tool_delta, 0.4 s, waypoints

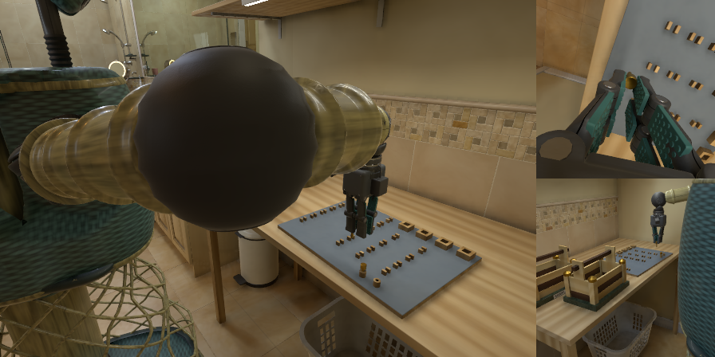R 202 360 609, 0 100 0, 79 0 62, 12. Base. Camera 491, -1 36 93, 100 3 0

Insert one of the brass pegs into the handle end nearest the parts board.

R635524452500501500488 B500500500
